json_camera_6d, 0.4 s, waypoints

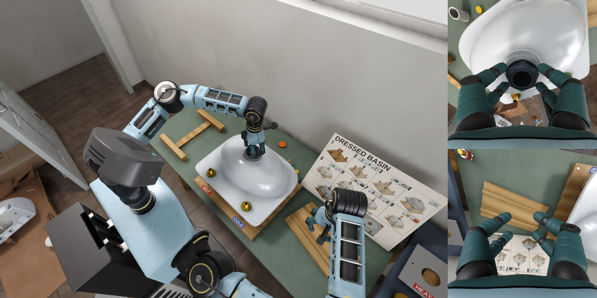R 319 260 726, 7 58 81, -78 -47 41, 33, tips 18 -25 131, 19 25 131, -19 24 131, -19 -25 131. L 120 0 911, 7 58 81, 27 77 -58, 47, tips 18 31 131, 19 -32 131, -19 -32 131, -19 32 131. Base. Camera 1013, -7 -58 -81
{"right": {"position": [0.319, 0.260, 0.726], "rotation": [-0.625, 0.660, -0.418, -0.777, -0.474, 0.413], "gripper": 0.033, "thumb": [0.018, -0.025, 0.131], "index": [0.019, 0.025, 0.131], "middle": [-0.019, 0.024, 0.131], "ring": [-0.019, -0.025, 0.131]}, "left": {"position": [0.120, 0.000, 0.911], "rotation": [0.959, -0.263, 0.102, 0.272, 0.771, -0.576], "gripper": 0.047, "thumb": [0.018, 0.031, 0.131], "index": [0.019, -0.032, 0.131], "middle": [-0.019, -0.032, 0.131], "ring": [-0.019, 0.032, 0.131]}, "base": [0.000, 0.000, 0.000]}

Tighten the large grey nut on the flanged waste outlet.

{"right": {"position": [0.319, 0.260, 0.725], "rotation": [-0.625, 0.660, -0.418, -0.777, -0.474, 0.414], "gripper": 0.034, "thumb": [0.018, -0.025, 0.131], "index": [0.019, 0.025, 0.131], "middle": [-0.019, 0.025, 0.131], "ring": [-0.019, -0.025, 0.131]}, "left": {"position": [0.120, 0.000, 0.911], "rotation": [0.199, -0.805, 0.559, 0.977, 0.121, -0.174], "gripper": 0.047, "thumb": [0.018, 0.031, 0.131], "index": [0.019, -0.032, 0.131], "middle": [-0.019, -0.033, 0.131], "ring": [-0.019, 0.032, 0.131]}, "base": [0.000, 0.000, 0.000]}
